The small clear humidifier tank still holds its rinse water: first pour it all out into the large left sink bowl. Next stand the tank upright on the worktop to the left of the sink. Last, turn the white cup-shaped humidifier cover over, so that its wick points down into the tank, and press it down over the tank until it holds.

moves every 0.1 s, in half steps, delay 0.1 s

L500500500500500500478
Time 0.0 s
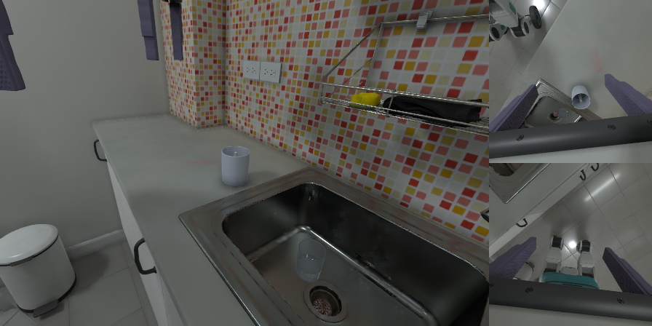C525 R448512289500600500486500401128e415458223 L457506404500600500514500599128e431459336

L507510496499512498500
L518526488498530494500
L535544476499550488500
L548558467499570484500
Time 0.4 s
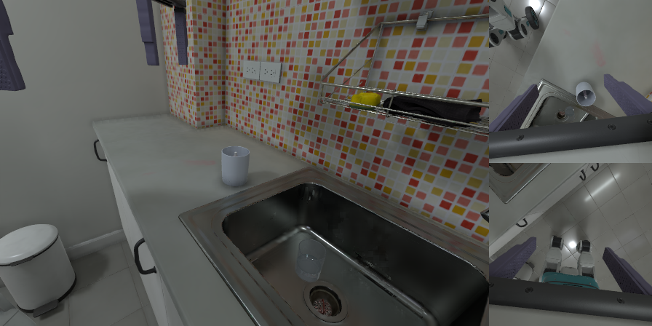C525 R448512289500600500486500401128e414458223 L458509403502600499525500597125e431459335

L556568462499580481500e489496476
L559572462503582479500e490496482
L562572460505582479500e495500486
L564572459507580481500e501504494
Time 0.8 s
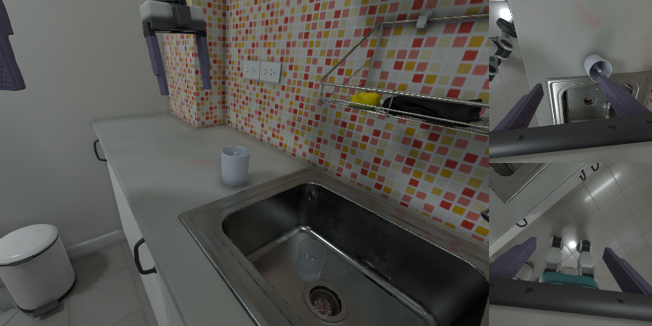C525 R448512289500600500486500401128e415458223 L470523395514599495573493568106e430459330

L567572460508578480500e506506501
L570574460510578479500
L571574459513576479500
L573574458513572479500
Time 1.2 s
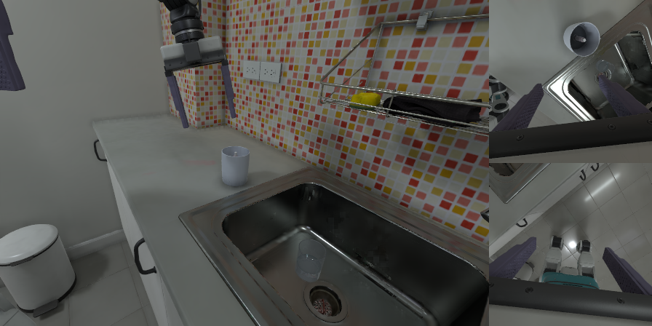C525 R448512289500600500486500401128e414458223 L485539386524597489597478514106e431460330

L576574458515570480500
L577576460518568480500
L580576461520564479500
L581574459523562480500
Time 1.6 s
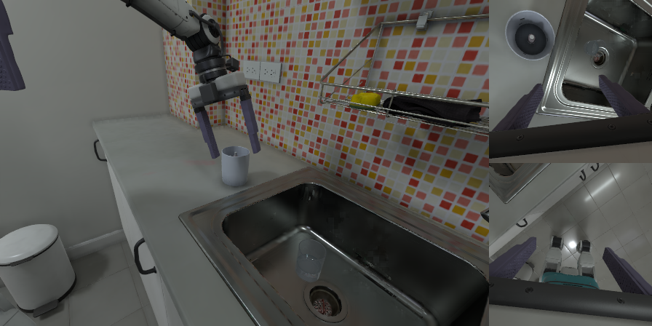C525 R448512289500600500486500401128e414458223 L503558376531594485582466454106e437467332

L585574462524558482500
L586574463524554482500e535566495
L588574467526550482500e532574490
L590574468529546483500e529582490
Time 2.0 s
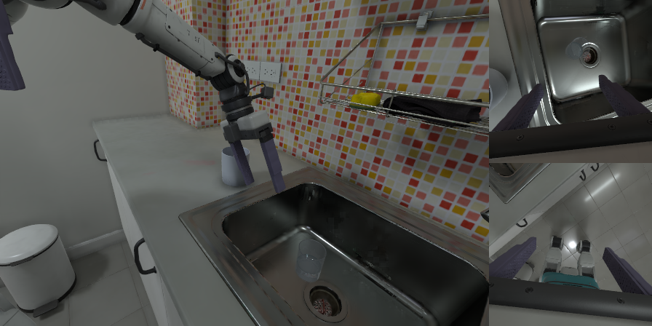C525 R448512289500600500486500401128e414458223 L522575367537592487549468419106e444479332

L594572470531540481500e527596486
L597572475531534481500e523600494
L599570481531528479500
L599566493532520476500
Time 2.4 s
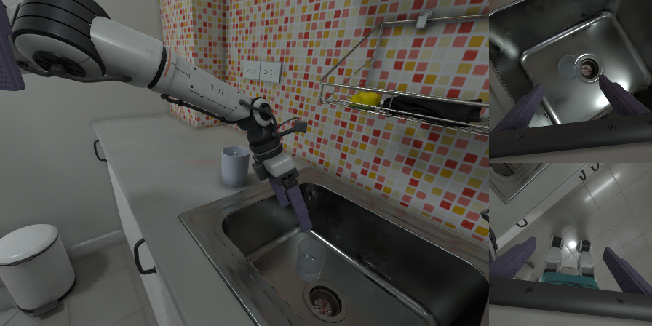C525 R448512289500600500486500401128e414458223 L540589362544590494523482404106e450499331

L587554499526512478500
L567538503517506479500
L541520504510502483500
L517506500
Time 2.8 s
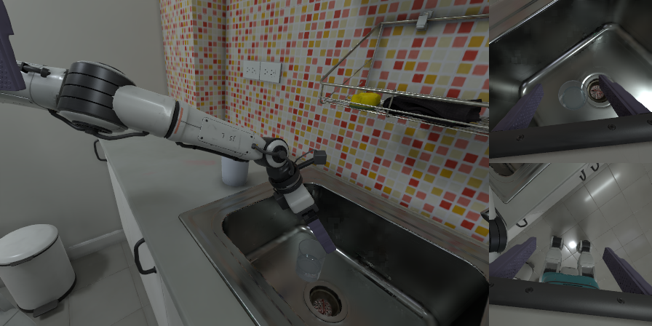C525 R448512289500600500486500401128e414458223 L558601361557582505511498401106e452519336

hold
L501500502
hold
hold
R500504500 L500504500
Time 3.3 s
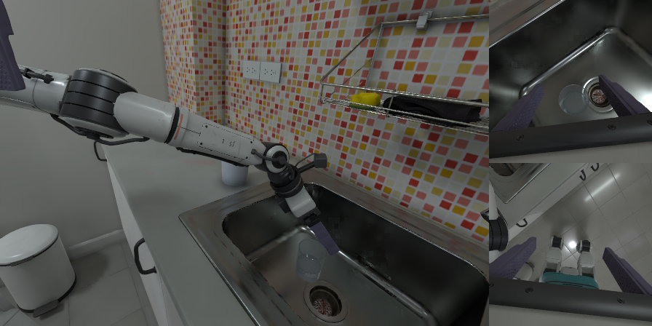C525 R448512289500600500486500401128e414458223 L560602361560580506511500401106e452521337

R500516500e500514500 L500516500e500516500
R500530500e500532500 L500530500e499532498
R500542500e500542500 L500544500e500544500
R502552499e502544496 L500552500e501550504
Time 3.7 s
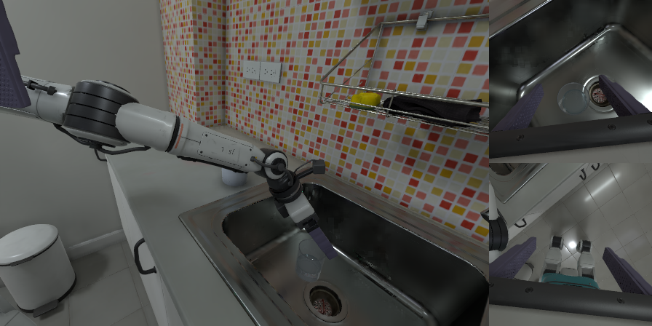C525 R448517289500600500486500401128e415462223 L560607361560580506511500401106e452525337

R500548500e502542496 L500548500e501546504
R500540500e500540500 L502540499e500540500
R500538500e500540500 L502538499e500540500
R500540500e500540500 L500538500e500540500
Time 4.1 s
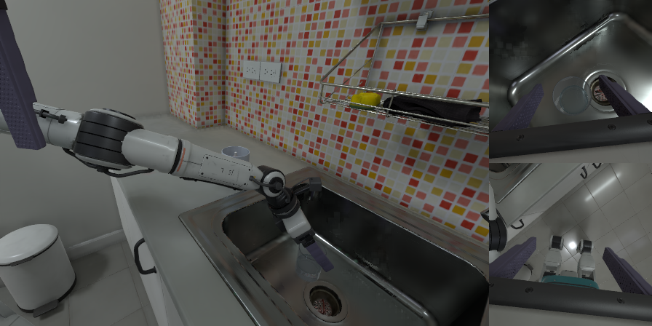C525 R448527289500600500486500401128e415471222 L560617361560580506511500401106e452535337

R500540500e500540500 L500540500e500538500
R500538500e498540501 L500540500e500538500
R500538500e498540501 L500538500e499540498
R500536500e498540501 L500534500e501538497
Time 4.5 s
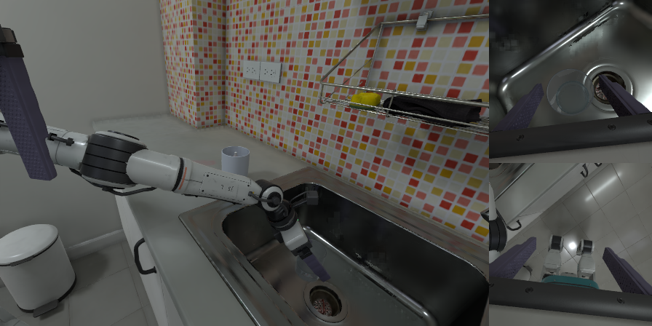C525 R448535289500600500486500401128e415480222 L560625361560580506511500401106e452544337

R500528500e498536504 L500528500e501530494
R500514500e497520502 L500514500
Re500506500
hold
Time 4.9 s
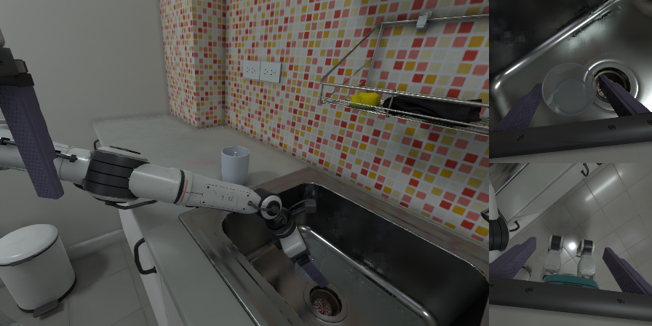C525 R448540289500600500486500401128e414487223 L560631361560580506511500401106e452550336

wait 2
R500500500 L500500500500500500460
L500500500500500500460
L500500500500500500460
hold
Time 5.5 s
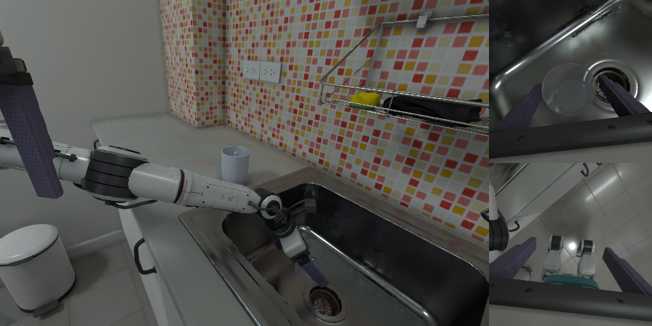C525 R448540289500600500486500401128e415487223 L560631361560580506511500401106e452550336

hold
L500500500500500500481
hold
hold
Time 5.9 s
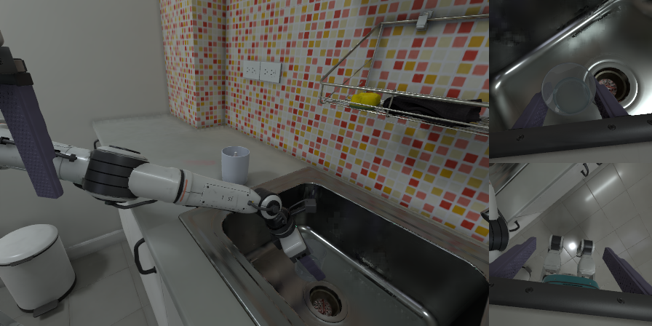C525 R448540289500600500486500401128e415487223 L560630361560580506511500401069e452550336

hold
hold
R500498500
R500490500e500490500 L500492500e500492500
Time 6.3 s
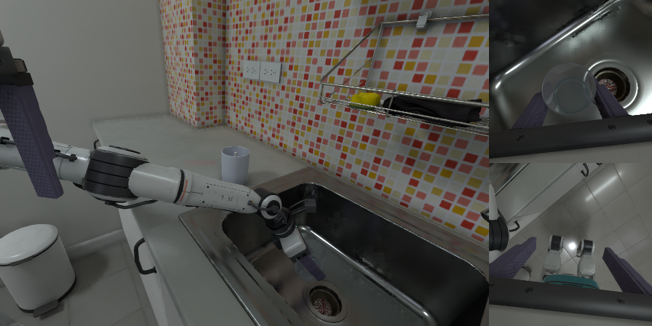C525 R448540289500600500486500401128e415487223 L560630361560580506511500401069e452550336

R500478500e500478500 L500478500e500478500
R498466501e500466500 L500464500e500464500
R498458501e498460501 L500454500e501456497
R500452500e498458501 L500448500e499450496
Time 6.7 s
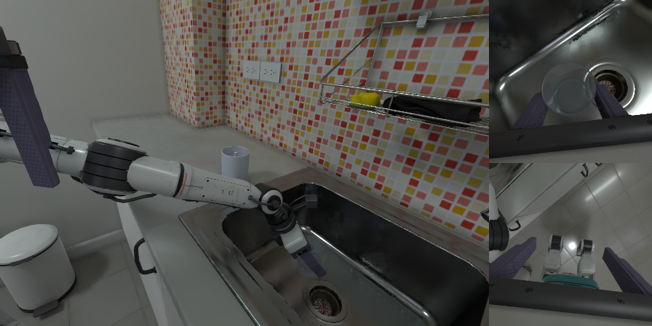C525 R448537289500600500486500401128e414483223 L560627361560580506511500401069e452545336

R501452497e498458501 L499450498e499452496
R500456500e500458500 L499456498e499458498
R500460500e500458500 L500460500e500460500
R500462500e500460500 L500460500e501460502
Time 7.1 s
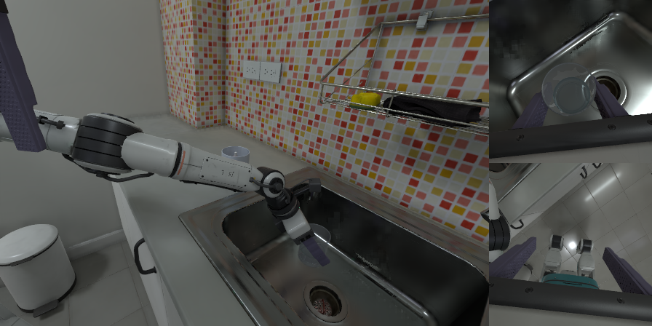C525 R448525289500600500486500401128e414473223 L560615361560580506511500401069e452535336

R500460500e500460500 L500458500e500458500
R500460500e500460500 L500458500e500458500
R500460500e500460500 L500460500e500460500
R500462500e500460500 L500460500e500462500
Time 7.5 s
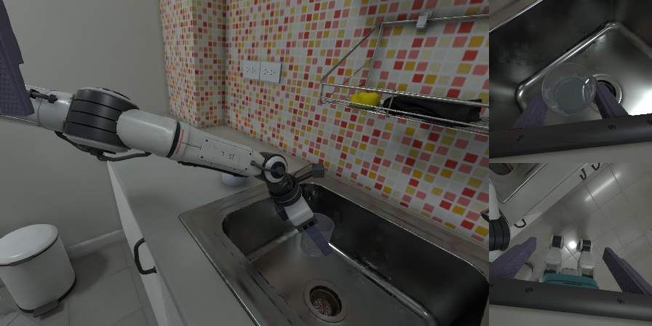C525 R448517289500600500486500401128e414464223 L560608361560580506511500401069e452526336

R500460500e500460500 L500460500e500460500
R498462501e502462499 L500462500e500462500
R498462501e502460499 L500460500e500460500
R500464500e501458497 L500462500e501460502
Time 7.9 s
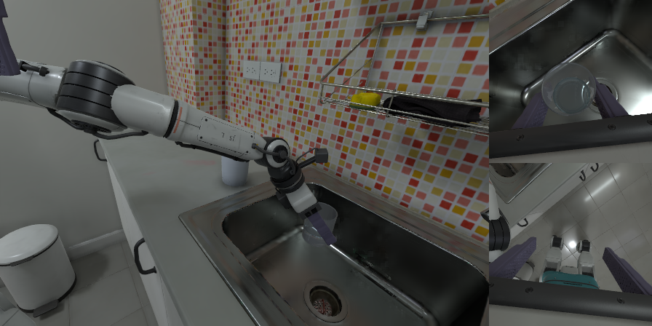C525 R448507289500600500486500401128e414456223 L560598361560580506511500401069e452517336

R501470497e502460496 L500468500e501466504
R499480498e502474496 L500480500e499478503
R500492500e502490499
hold
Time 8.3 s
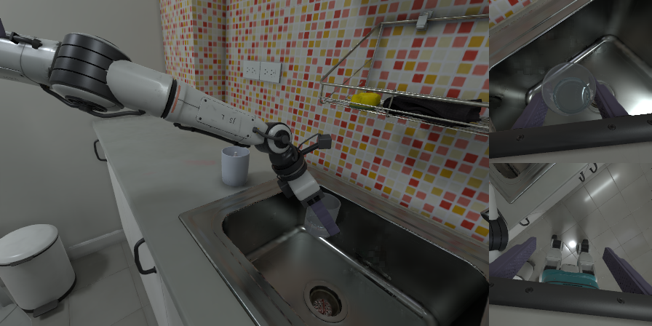C525 R448501289500600500486500401128e415448223 L560591361560580506511500401069e452510336

hold
hold
hold
L496508508514512503500
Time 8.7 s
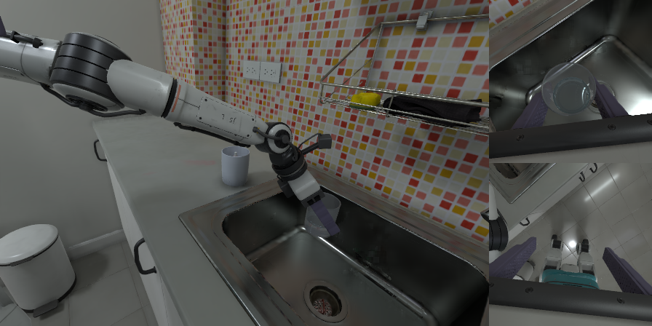C525 R448501289500600500486500401128e415448223 L560591361560580506511500401069e452510337

L492516517528528503500
L494518526544542501500
L499512534559548501500
L507502536568550500500
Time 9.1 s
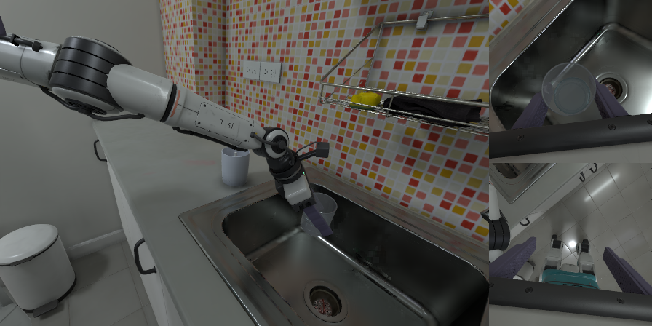C525 R448501289500600500486500401128e415448223 L559594364561579511492520402069e452512336

L514494534569548499500
R500500500 L519484531567544496500
L518480524563538496500
L517476515558532497500
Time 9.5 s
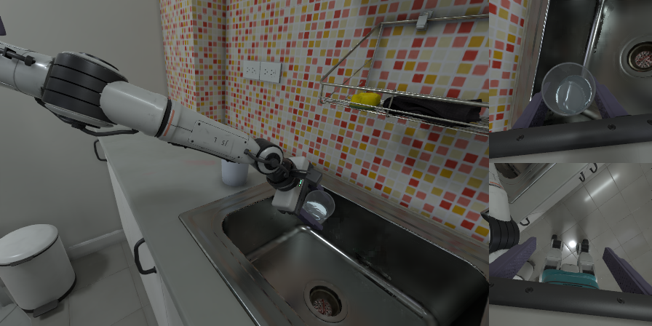C525 R448501289500600500486500401128e415448223 L561593372568568526462564433069e450516333

L514478510552528498500
L512478507547526497500
L509478503542524498500
L509478499541522496500
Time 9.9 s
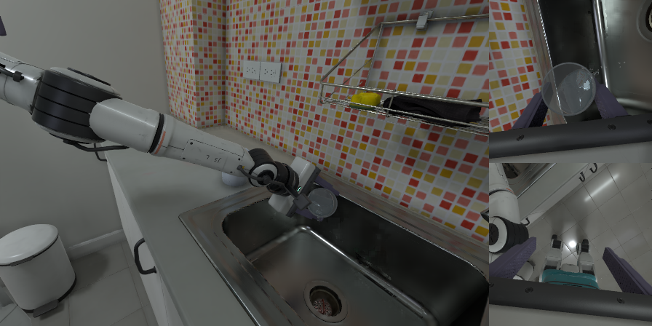C525 R448501289500600500486500401128e415448223 L565589375576554535452584474069e448521329

L507478496541524496500
L504478492542526494500
L505474489542526494500
L500476483542528491500
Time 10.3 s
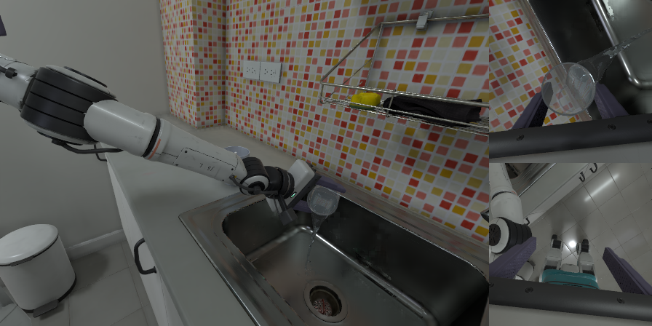C525 R448501289500600500486500401128e415448223 L566584374583542535453588506069e448520327

L499474477541532489500
L495474467543538485500
L491470458545544481500
L480470441541552475500e489534498
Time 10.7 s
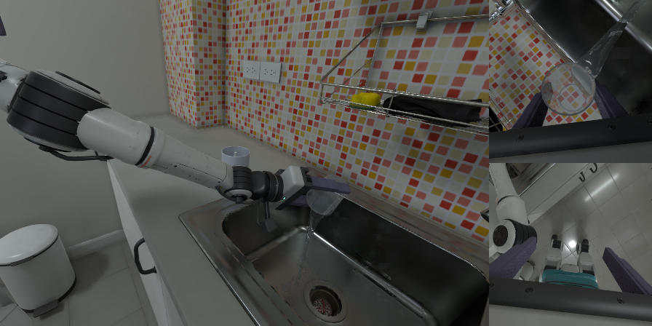C525 R448501289500600500486500401128e415448223 L566579370593525526465583544069e446522324

L473470431534558472500e493540514
L471478440525552476500e495542525
L476488454515540483500e497532528
L488492475505522489500
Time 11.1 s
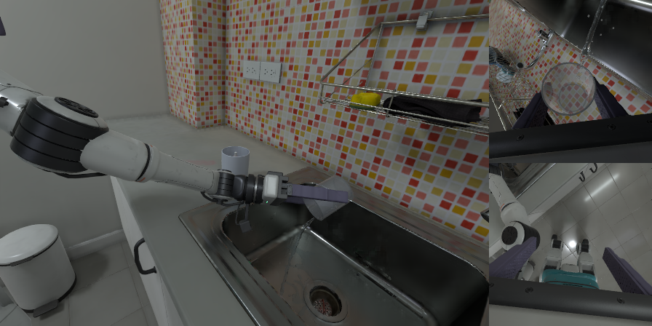C525 R448501289500600500486500401128e415448223 L561573356599503487507567574069e444530325

L497496492502508496500
hold
hold
hold
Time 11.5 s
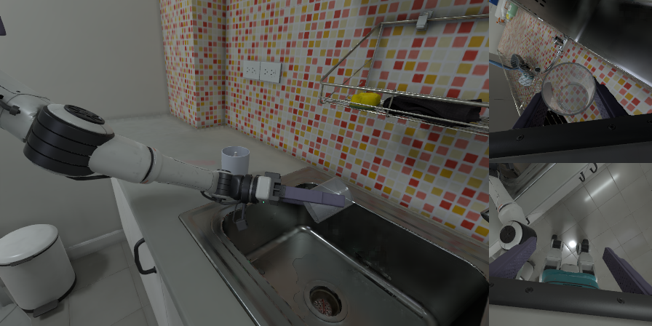C525 R448501289500600500486500401128e415448223 L559572352597499477518564575069e444532328

hold
L497498499483502507500
L492496496464508515500
L484494494446512524500
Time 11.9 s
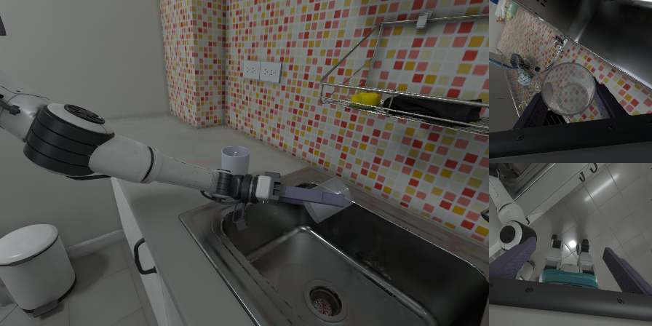C525 R448501289500600500486500401128e415448223 L559572352597500477517568571069e444532328

L475494495432512532500e517466503
L462496497425512539500e517460503
L449496503424512542500e514464507
L433498512425510546500e513458505
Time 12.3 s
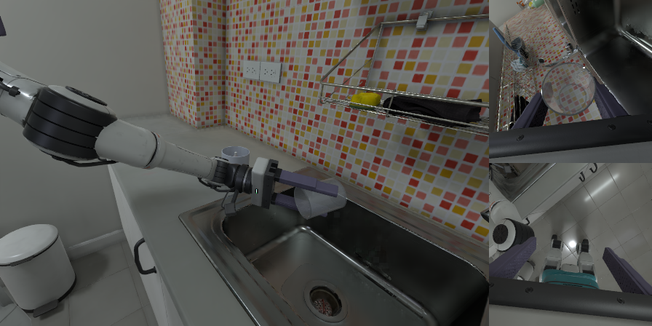C525 R448501289500600500486500401128e415448223 L553571351594508466502595530069e447525327

L420500518425506550500e516458513
L407502527429500553500e515456514
L397502534433496555500
L390504541442490554500
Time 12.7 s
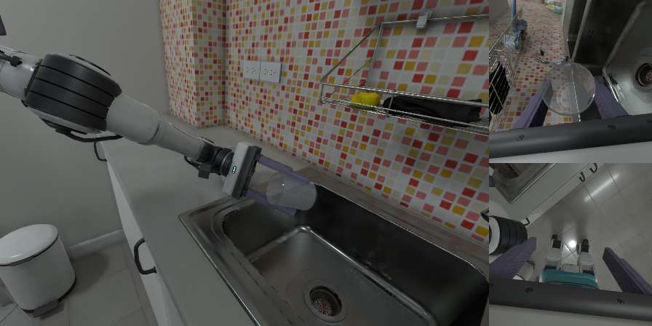C525 R448501289500600500486500401128e415448223 L536571355587520456467591476069e450515329

L388506549451484553500
L386508553459480550500e509462520
L387508557465476548500
L387510562471470546500
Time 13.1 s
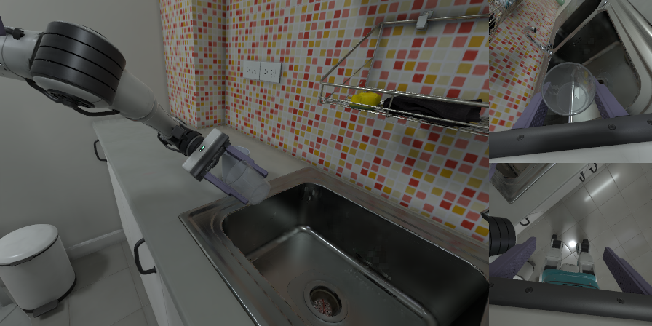C525 R448501289500600500486500401128e415448223 L512572365582536455443556441069e452507332

L388510566476466543500
L390510570479462541500
L391512574484460540500
L391512578487456538500
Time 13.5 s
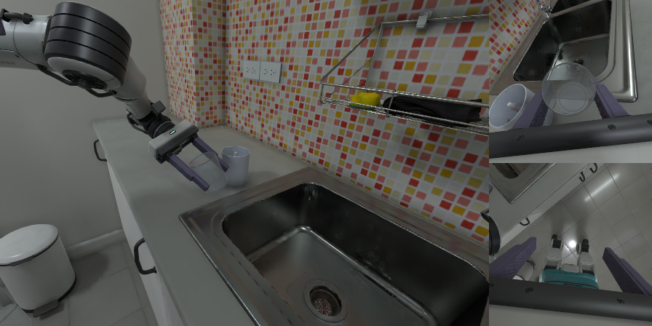C525 R448501289500600500486500401128e415448223 L487574379577554466448523418069e453502337

L392512580490454536500
L392512583492452534500
L393514585494452533500
L394514586495452528500
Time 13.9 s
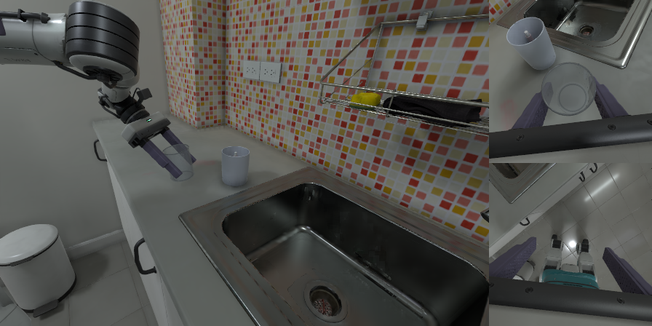C525 R448501289500600500486500401128e415448223 L464576395568572486476504403069e454501345

L397512587497456524500
L404514580497464514500
L418518568501474504500
L445522547503486498500e483502579
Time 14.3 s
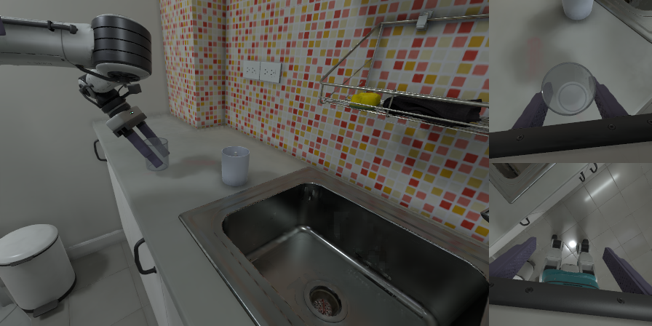C525 R448501289500600500486500401128e415448223 L442579414557582503508498400069e453503360

L470522527504496492500e484488566
L488518511e490492538
L497512502
hold
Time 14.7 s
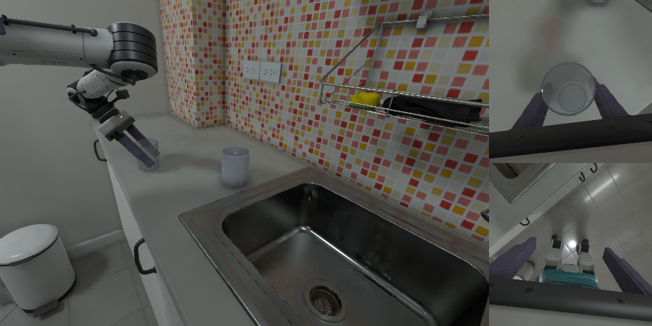C525 R448501289500600500486500401128e415447223 L433584421560580508514500401069e450503374

hold
hold
L500500500500500500500
hold
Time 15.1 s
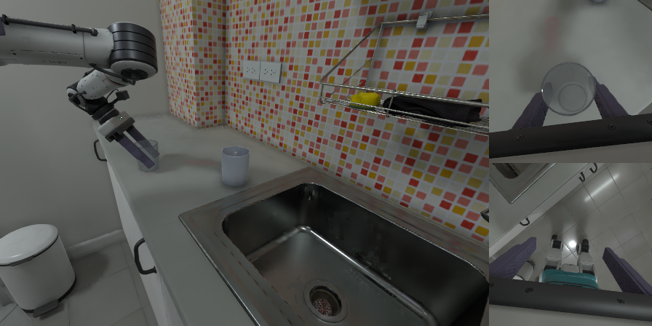C525 R448501289500600500486500401128e415447223 L433584421560580508514500401069e450503374

hold
hold
L500500500500500500540
L500500500500500500540
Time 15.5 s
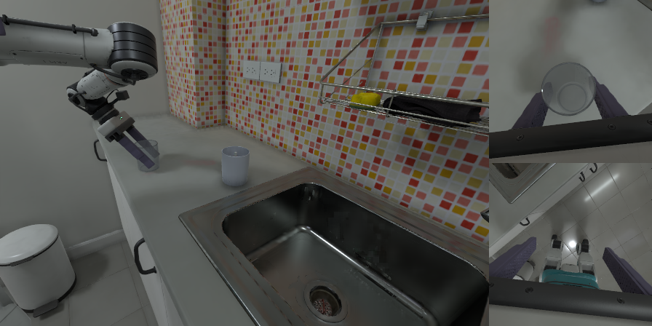C525 R448501289500600500486500401128e415447223 L433584421560580508514500401069e450503374

L500500500500500500540
L500500500500500500540
L500500500500500500540
L500500500500500500536
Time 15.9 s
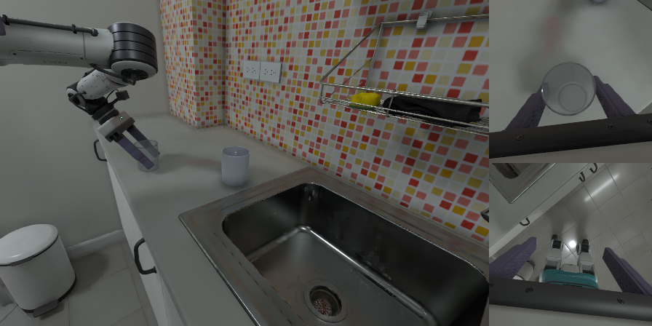C525 R448501289500600500486500401128e415447223 L433584421560580508514500401092e450503374

hold
hold
hold
L496494498
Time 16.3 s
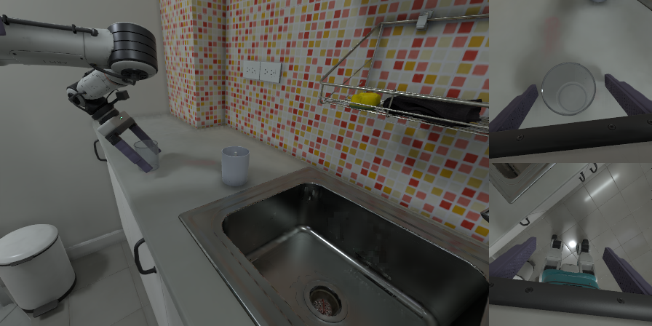C525 R448501289500600500486500401128e415447223 L433584421560580508514500401128e450503374

L491484497499500503500e499480506
L488456501497492509500e502442489
L491428504492480517500e512432451
L515422504488468518500
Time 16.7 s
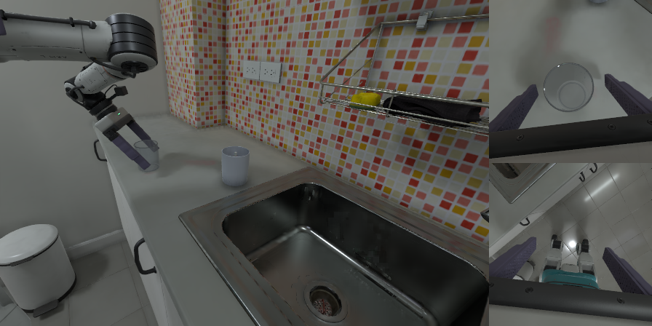C525 R448501289500600500486500401128e415447223 L432579421557582509516499401128e450497373

L547434509486458515500
L574454510484450501500
L595468508487444487500
L608482499489444469500
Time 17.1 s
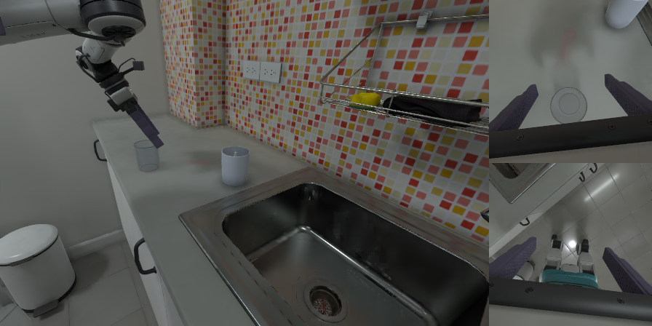C525 R448501289500600500486500401128e415447223 L438566422546588514540493409128e452484354

L617492491493450454500e497500427
L611500478496464447500e498520443
L598506467500478442500e500526461
L585512457504492442500e505544479
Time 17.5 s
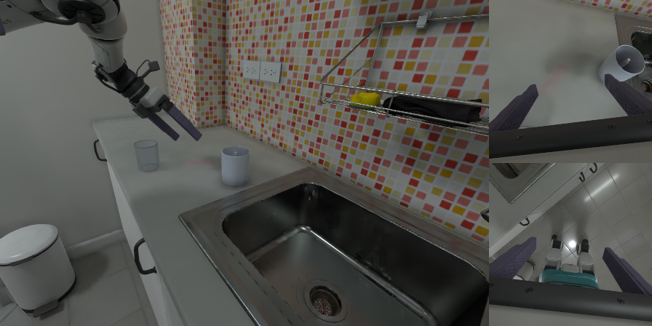C525 R448501289500600500486500401128e415447223 L465563420562573528567468433128e451483338

L573514448510506443500
L561520437525524447500
L547526434543536454500e497652481
L525532444563536465500e476672461
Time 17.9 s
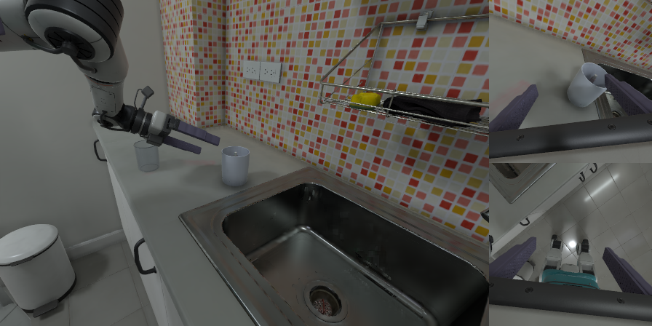C525 R448501289500600500486500401128e415447223 L480565410585543531551449431128e452497335

L505536458576528477500e451664453
L497530478570516486500e451620463
L494522492553508493500
L496512501529502497500
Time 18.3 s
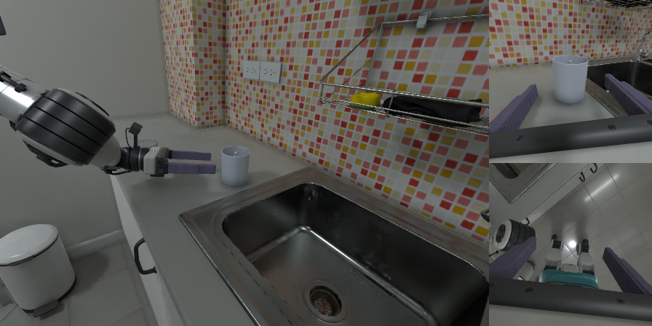C525 R448501289500600500486500401128e415447223 L485573399598508520521487403128e444529326

hold
hold
hold
L527502508500500500484
